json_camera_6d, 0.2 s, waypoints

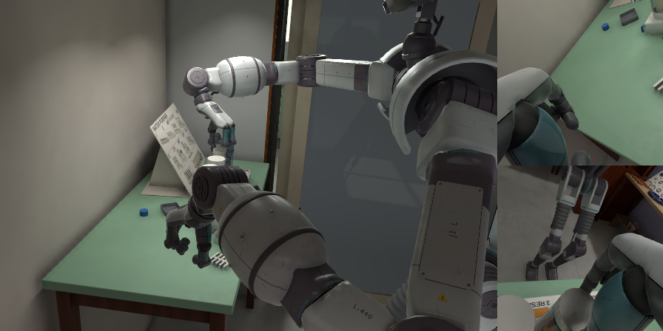R -98 -57 1472, -5 93 36, 72 28 -64, 34, tips 21 21 153, 21 96 155, 9 55 93. L -136 211 939, -6 94 35, 74 27 -62, 18, tips 24 -31 133, 25 -86 136, 9 -54 93. Base. Camera 663, 6 -94 -34
{"right": {"position": [-0.098, -0.057, 1.472], "rotation": [0.694, -0.230, 0.682, 0.718, 0.283, -0.636], "gripper": 0.034, "thumb": [0.021, 0.021, 0.153], "index": [0.021, 0.096, 0.155], "middle": [0.009, 0.055, 0.093]}, "left": {"position": [-0.136, 0.211, 0.939], "rotation": [0.671, -0.221, 0.708, 0.739, 0.273, -0.616], "gripper": 0.018, "thumb": [0.024, -0.031, 0.133], "index": [0.025, -0.086, 0.136], "middle": [0.009, -0.054, 0.093]}, "base": [0.000, 0.000, 0.000]}

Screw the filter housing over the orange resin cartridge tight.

{"right": {"position": [-0.097, -0.057, 1.473], "rotation": [0.948, -0.070, 0.310, 0.314, 0.348, -0.883], "gripper": 0.017, "thumb": [0.024, 0.047, 0.148], "index": [0.025, 0.067, 0.148], "middle": [0.009, 0.054, 0.089]}, "left": {"position": [-0.136, 0.211, 0.939], "rotation": [0.671, -0.220, 0.708, 0.739, 0.272, -0.616], "gripper": 0.018, "thumb": [0.024, -0.031, 0.133], "index": [0.025, -0.085, 0.135], "middle": [0.009, -0.054, 0.093]}, "base": [0.000, 0.000, 0.000]}
